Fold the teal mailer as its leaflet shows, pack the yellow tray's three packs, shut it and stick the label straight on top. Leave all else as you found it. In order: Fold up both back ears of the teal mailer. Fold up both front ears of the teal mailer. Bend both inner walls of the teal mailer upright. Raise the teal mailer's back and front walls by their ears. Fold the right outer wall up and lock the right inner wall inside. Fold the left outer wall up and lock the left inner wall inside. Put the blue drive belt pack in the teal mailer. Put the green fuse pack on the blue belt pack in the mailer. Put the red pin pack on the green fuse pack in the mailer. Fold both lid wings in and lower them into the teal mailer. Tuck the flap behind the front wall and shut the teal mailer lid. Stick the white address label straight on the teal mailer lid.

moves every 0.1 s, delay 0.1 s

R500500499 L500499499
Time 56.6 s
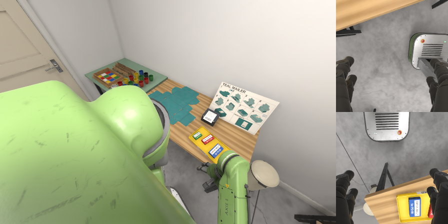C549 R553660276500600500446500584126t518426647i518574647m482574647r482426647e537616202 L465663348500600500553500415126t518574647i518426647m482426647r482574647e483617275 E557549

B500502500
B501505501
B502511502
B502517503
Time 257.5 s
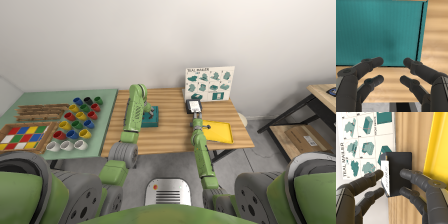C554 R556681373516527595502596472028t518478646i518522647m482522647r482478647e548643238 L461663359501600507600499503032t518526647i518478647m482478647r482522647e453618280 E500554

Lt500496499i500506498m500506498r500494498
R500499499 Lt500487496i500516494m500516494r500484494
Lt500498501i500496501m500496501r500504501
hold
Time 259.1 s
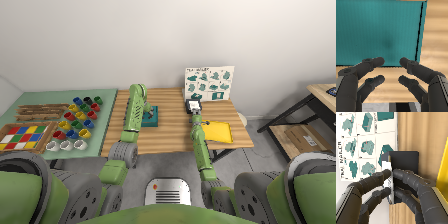C554 R556680380516527595502596472000t518492647i518509647m482508647r482491647e548643246 L461664360501600507600499503025t518521647i518479646m482480646r482521646e453619280 E500554

Rt500516490i500474484m500475484r500526484
Rt500526481i500461469m500462470r500539469
Rt500528480i500460468m500461469r500541467
R499501498r500540469
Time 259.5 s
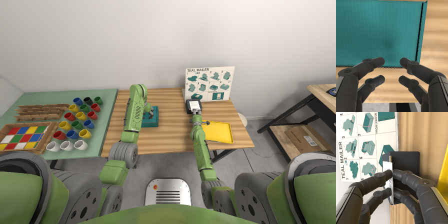C555 R556680380516527595502596473000t518495645i518506645m482504645r482494646e548643246 L461664360501600507600499503025t518521647i518479646m482480646r482521646e453619280 E500554

Rt500526482
hold
hold
R499499496
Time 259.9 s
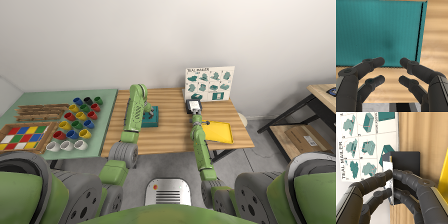C554 R556680381516527595502596473000t519496644i518506645m482504645r482494645e548643246 L461664360500600507600499503025t518521647i518479646m482480646r482521646e453619280 E500554

R499497493
R500494489
R500490487
R501488484
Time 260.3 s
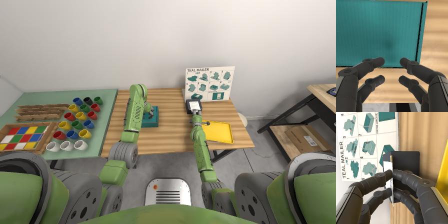C555 R556679379516527595502596472000t519496644i518506645m482504645r482494645e548643244 L461664359501600507600499503025t518521647i518479646m482480646r482521646e453618280 E500554

R501485484
R501484482
R501484481
R501483480
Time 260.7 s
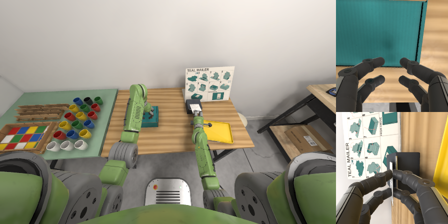C554 R556673372516527595502596472000t519496644i518506645m482504645r482494645e548642237 L461664360501600507600499503025t518521647i518479646m482480646r482521646e453619280 E500554

R502482479
R502481477
R502482477
R501485482
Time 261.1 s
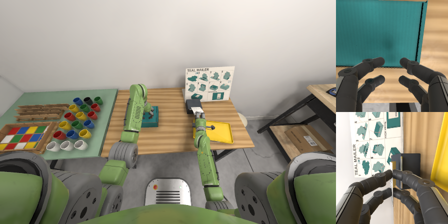C554 R557666363516527595502596472000t519496644i518506645m482504645r482494645e548640227 L461664360501600507600499503025t518521647i518479646m482480646r482521646e453618280 E500554

R501489488
R501495494
hold
R500499499
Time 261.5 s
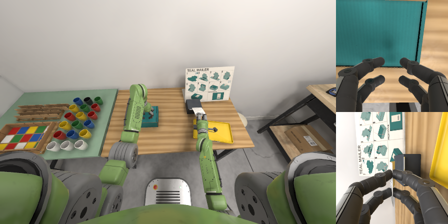C554 R557662358516527595502596472000t519496644i518506645m482504645r482494645e548638222 L461664360501600507600499503025t518521647i518479646m482480646r482521646e453618281 E500554

hold
R498499499 L499499499
R491500499 L497498500
R482500500 L494498502
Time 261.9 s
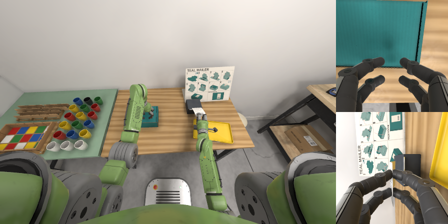C554 R557662358516527595502596472000t519496644i518506645m482504645r482494645e548638221 L461664360501600507600499503025t518521647i518479646m482480646r482521646e453618280 E500554

R468499500 L489498505499500500500
R457499500 L485497507
R452499500 L483496509
R450499501 L483496508499500500500
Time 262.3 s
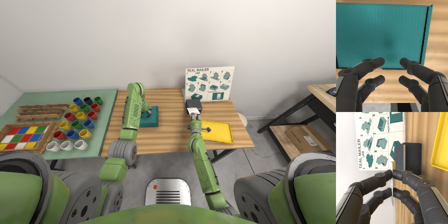C554 R544662358516527595501596472000t519496644i518506645m482504645r482494645e552639224 L456663362501600506600499503025t518521647i518479646m482480646r482521646e451617283 E500554

R450499500 L483496508
R450499500500500500500 L483496508
R450499500 L483497508499500500500
R450499500500500500500 L483496508
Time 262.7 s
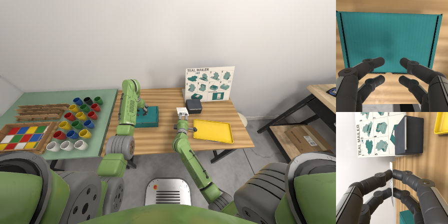C554 R521661359517527595501596473000t519496644i518506645m482504645r482494645e552642236 L448661366501600505600499503025t518521647i518479646m482480646r482521646e448614288 E500554

R450499500 L483496508
R450499500 L484496508499500501500
R451499500 L484496508
R451499501 L484496508
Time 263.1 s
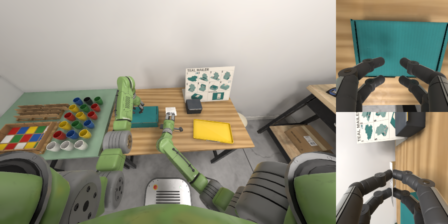C554 R499661359517526595501596473000t519496644i518506645m482504645r482494645e543642247 L442660370500600503600500503025t518521647i518479646m482480646r482521646e446611293 E500554

R451499501500500500500 L484496508500500500500
R451499500 L483496508499500500500
R451499500 L483496508
R451499500 L484496508
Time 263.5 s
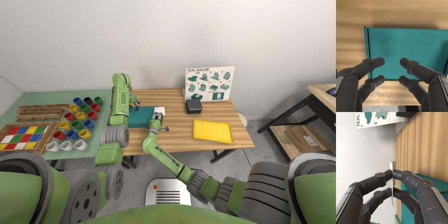C555 R481661359517526595501596473000t519496644i518506645m482504645r482494645e532640254 L435659374500600502600500503025t518521647i518479646m482480646r482521646e443608296 E500554

R451499500499500501500 L485495508499501500500
R452499500 L486496507
R456500500 L490497507
R463502500497500500500 L499498506500500501500
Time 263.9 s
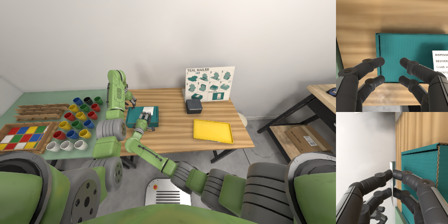C555 R460661360518526595501596473000t519496644i518506645m482504645r482494645e515633261 L428658377501600500600499502025t518521647i518479646m482480646r482521646e440604301 E500554

R476507501494500500500 L517501504
R489511502491499500500 L534505502
R498514501487499500500 L541511499
R501514501485500501500 L540514498500500500500
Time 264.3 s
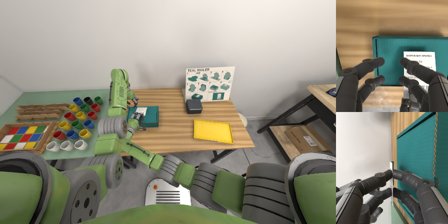C555 R449665361518533593502594466000t519496644i518506645m482504645r482494645e504626266 L434659380500600500600500502025t518521647i518479646m482480646r482521646e444604303 E500554

R502514500485500500500 L531518497
R501513500485500500500 L521521496
R500509500488500500500 L511518496
R499505499491500500500 L505512497
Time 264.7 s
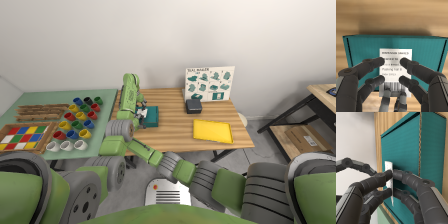C555 R448672361518554582501584445000t519496644i518506645m482504645r482494645e501623270 L447668379500600500600500502025t518521647i518479646m482480646r482521646e449609301 E500554

hold
R502499499 L502500499
hold
hold
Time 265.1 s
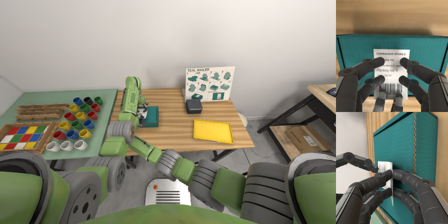C555 R448673361518558579501580440000t519496644i518506645m482504645r482494645e501622271 L448670379500600500600500502025t518521647i518479646m482480646r482521646e449610301 E500554

hold
hold
R502499499
R503499499
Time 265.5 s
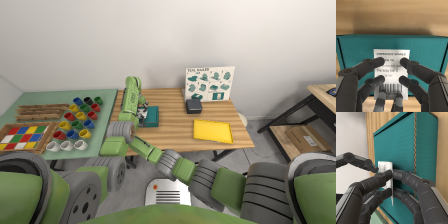C555 R448673361518558579501580440000t519496644i518506645m482504645r482495645e501622271 L448670379500600500600500502025t518521647i518479646m482480646r482521646e449610301 E500554

hold
hold
hold
R501499500 L501499498
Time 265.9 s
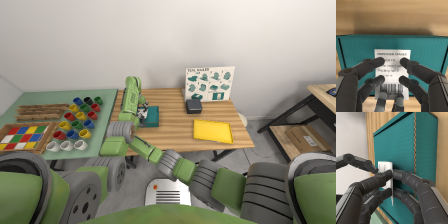C555 R449673361518558579501580440000t519496644i518506645m482504645r482495645e502623270 L448670379500600500600500502025t518521647i518479646m482480646r482521646e449610301 E500554

R501499501
R501500502
R502500502
R502500501
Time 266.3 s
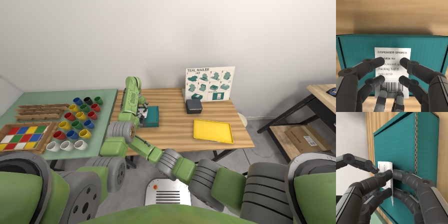C555 R449674362518558579501580440000t519496644i518506645m482504645r482495645e501622271 L448670379500600500600500502025t518521647i518479646m482480646r482521646e449610301 E500554

R501500500
Rr500538471
hold
hold
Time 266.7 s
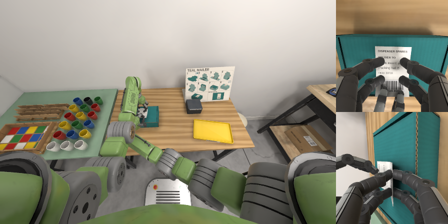C555 R449674362518558579501580440000t519496644i518506645m482504645r482494645e501622271 L448670379500600500600500502025t518521647i518479646m482480646r482521646e449610301 E500554

hold
hold
R501499498
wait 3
L502503499
L502509498
L501513498
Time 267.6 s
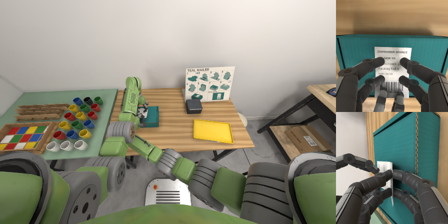C555 R449674362518558579501580440000t519496644i518506645m482504645r482494645e501622271 L448671379500600500600500502025t518521647i518479646m482480646r482521646e449610301 E500554

L501515498
L501512499
L501508498
R500497499500500500500 L501506498
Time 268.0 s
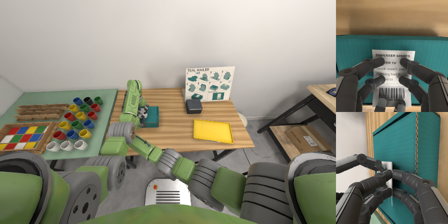C555 R449674362518559579502580440000t519496645i518505645m482504645r482495645e501622271 L448676379500600500600500502025t518521647i518480646m482480646r482521646e449611301 E500554

hold
L501505498i500499501m500498501
hold
Rt500520488i500468479m500469479r500531480
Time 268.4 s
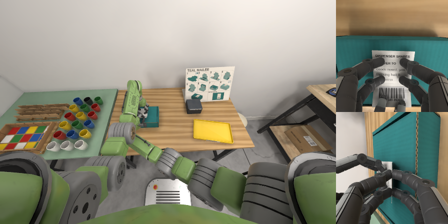C554 R449675362519559579502580440000t518496645i518505645m482504645r482495645e501622272 L448676379500600501600500502025t518520646i518479646m482480646r482521646e449612301 E500554

Rt500507496i500488494m500488494r500511494 Lt501501500m500498501
R500496499t500499500i500501500m500501500r500499500
Rt500499500 Lt501502500
Rt500499500i500502500m500502500r500499500 Lt500502501i500498502
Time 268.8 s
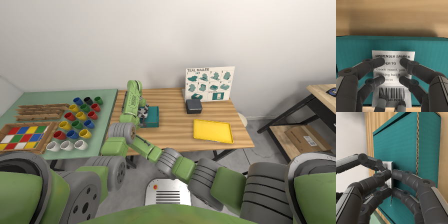C554 R449674363519559579502580440000t518493645i518507645m482506646r482493646e501622272 L448676379500600501600500502025t519520646i518480646m482480646r482521646e449612301 E500554

Rt500499499i500501499m500501499r500498499 Lm500497501
Rt500494500i500505500m500506499r500494500
Rt500493501i500507501m500507500r500493501
Rm500508500r500494501 Lm500498501
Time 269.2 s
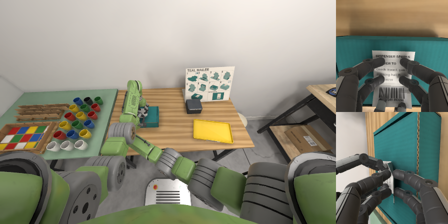C554 R449674363519559579502580440004t518490645i518510645m482510646r482490645e501622272 L448676379500600501600500503025t519521646i518480646m482479647r482521646e449612301 E500554

Rt500497501m500508500r500496501 Li500497502
hold
Rt500499500m500507500
R501501498m500507501
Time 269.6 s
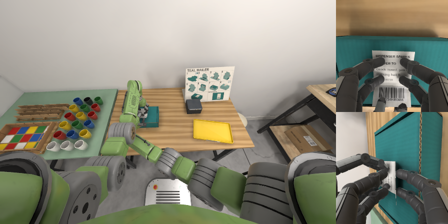C554 R448673363518558579501580440013t518486646i518515646m482514646r482485646e501621272 L448676379500600501600500503025t519521647i518480647m482478647r482521646e449612301 E500554

Li500496502
R501501497
Lm500499500
R501500497m500506501 Li500496501
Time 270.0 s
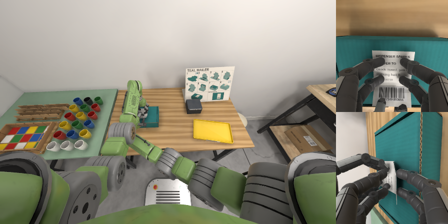C554 R449673363518559579501580440014t518485646i518515646m482515646r482485646e501621272 L448676379500600501600500503025t519521647i518480647m482478647r482521646e449612301 E500554

R501500494m500506501 Lt499502501
R501500490501500500500m500506501 Li500495501
R502500485m500504501
R503500480502500499500 Li500496502
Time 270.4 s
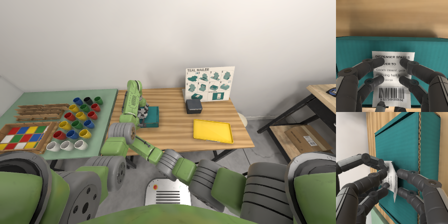C554 R448672360518558580501581441015t518485646i518516647m482516646r482485646e501622271 L448676379500600501600500502025t518520647i518479646m482478647r482521646e449612301 E500554

R507500476503500499500 Lm500500501
R510498475505500500500m500503501 Lt500503501m500501500
R510498478505500500500m500498500 Lt501503501
R509498483504500500500m500496499
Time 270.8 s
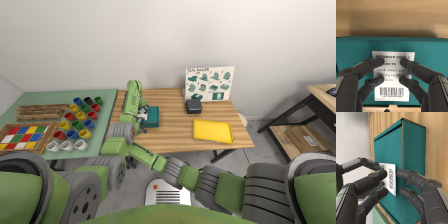C554 R451672351518554582501584445015t518485646i518516647m482520648r482485646e507628264 L448676379500600501600500502025t518521647i518479647m482479647r482521646e449612301 E500554

R505499490
hold
hold
Rm500499500
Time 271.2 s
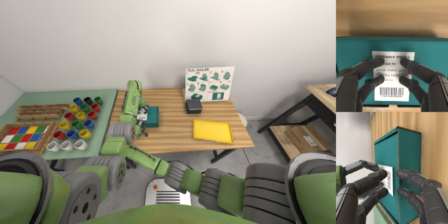C554 R453672348518552584502585447015t518485646i518516647m482516647r482485646e510630261 L448676380500600501600500502026t519521647i518479647m482479647r482521646e449612302 E500554

hold
hold
R501500500
Li500495501
Lt500502500
R501500500
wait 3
Re500501500 Le500495501
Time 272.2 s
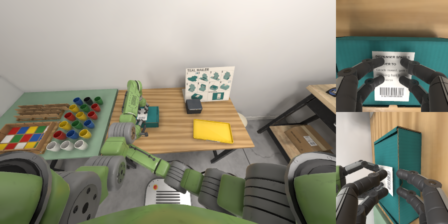C554 R453672348518552584502585447015t518485646i518516647m482516647r482485646e510630261 L448676379500600501600500502026t519521646i518479646m482479647r482521646e449612301 E500554

hold
R503499499t500495500i500505500m500505500r500495500e500501500 L501504497t500502501i500495502e500492502
R509498497501501501500t500489500i500510500m500510500r500489500e507505497 L501502497
R516498494501502502500t500484500i500515500m500515500r500484500 L501498497
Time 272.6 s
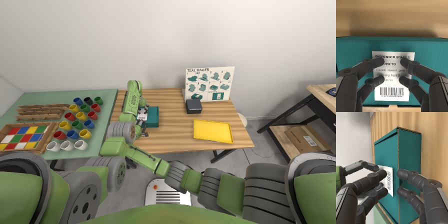C554 R454672347519551584501585448023t518480646i518519647m482519647r482481646e511632260 L448677379500600501600500502026t519521646i518479646m482479647r482521646e449609301 E500554

R525497491502503504500t500486500i500514500m500514500r500486500 L501494496
R530495490502503505500t500492500 L501491493t499500500
R532495489502504504500 L502490485t500499500i500501500
R532495489502504504500r500498500 L502494479t500498500i500504499
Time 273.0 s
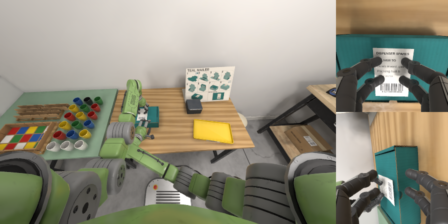C555 R464671344519551584494586449048t518467646i518532647m482532647r482468646e519636256 L448674377500600500600500502032t518523647i518475648m482479647r482521646e449609300 E500554

R532494490503504503500 L501498478
R533494493502503502500 L500502482i500503499
R535493496502503501500 L501507490
R538492498 L501510497
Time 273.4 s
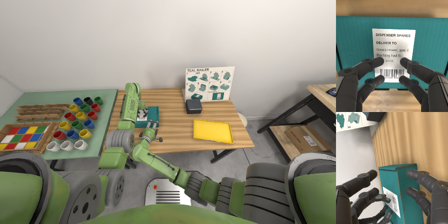C554 R477668341520550584488587452050t518467646i518533647m482533647r482467646e531639251 L448674370500600501600500502027t518521647i518478647m482479647r482521646e449613293 E500554

R538490499502502500500 L501510499
R538490499502502499500 L501507499
R538490499502503499500 L501505498
R535492499 Lt500501500
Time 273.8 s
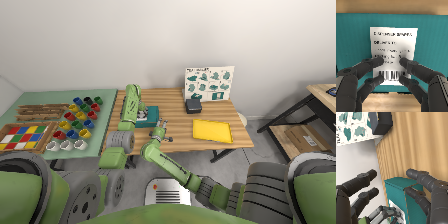C554 R493664341523548585487588454050t518467646i518533647m482533647r482467646e542641246 L448677370500600501600500502026t518520647i518478647m482479647r482521646e449614292 E500554

R528494500501502499500 Li500501500
R518496500 L500505498
R508497500 Lt500501500
R502499500
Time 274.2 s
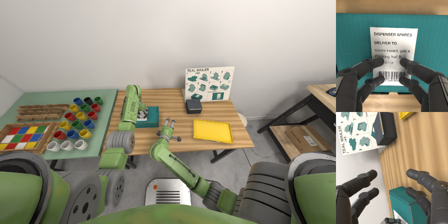C554 R504662341525547585487588455050t518467646i518533647m482533647r482467646e549641242 L448677370500600501600500502026t518521646i518478646m482479647r482521646e449615292 E500554

hold
hold
Li500501501
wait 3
R499500500 L501501498t500506500i500496501m500495500r500505500
L500496498t501513500i500488501m500489500r500511500
L498488498t500514500i500485500m500488500r500511500
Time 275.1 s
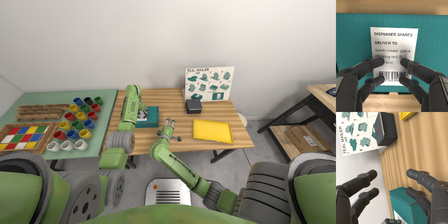C554 R504662341525547585487588455050t518467646i518533647m482533647r482467646e549641241 L448677370500600501600500502027t518522646i518479646m482479647r482522646e449614292 E500554

L493480498t500507500
L483478496501500500500i500496499
L472479495t500499500
L463481495502500500500
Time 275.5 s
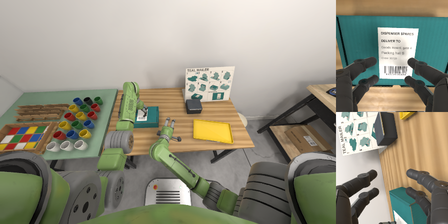C555 R504662340525547585487588455050t518467646i518533647m482533647r482467646e549641241 L445670369500600501600500502053t518534646i518465647m482467647r482532646e447612291 E500554

L457482495502500500500i500501500
L455483494502500500500
L455483495502500501500
L457484494502499501500
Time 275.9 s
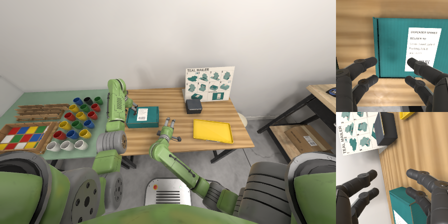C554 R504662341525547585487588455050t518467646i518533647m482533647r482467646e549641241 L428663367500600504600499502051t518533646i518466646m482467647r482533646e441610289 E500554

L461484494
L470488495501500500500
L480492497
L491495499501500501500
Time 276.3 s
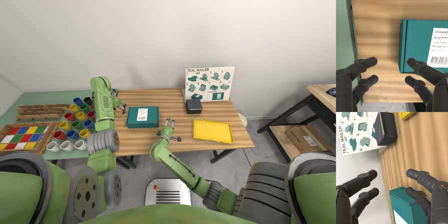C554 R504662341525547585487588455050t518467646i518533647m482533647r482467646e549641241 L411657365500600506600499503051t518533646i518467646m482467647r482533646e435607289 E500554

hold
hold
hold
hold
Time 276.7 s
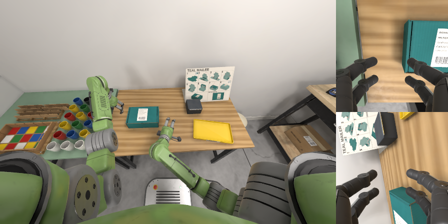C554 R504662340525547585487588455050t518467646i518533647m482533647r482467646e549641241 L409656365500600507600500503051t518533646i518467646m482467647r482533646e434607289 E500554

hold
hold
hold
hold
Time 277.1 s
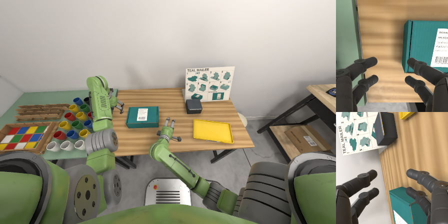C554 R504662341525547585487588455050t518467646i518533647m482533647r482467646e549641241 L409656365500600507600500503051t518533646i518467646m482467647r482533646e434607289 E500554

hold
hold
hold
hold
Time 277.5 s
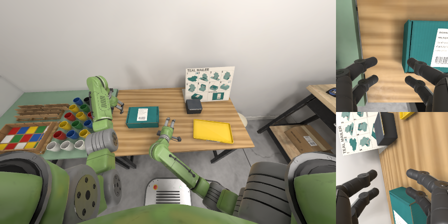C554 R504662340525547585487588455050t518467646i518533647m482533647r482467646e549641241 L409656365500600507600500503051t518533646i518467646m482467647r482533646e434607289 E500554

done
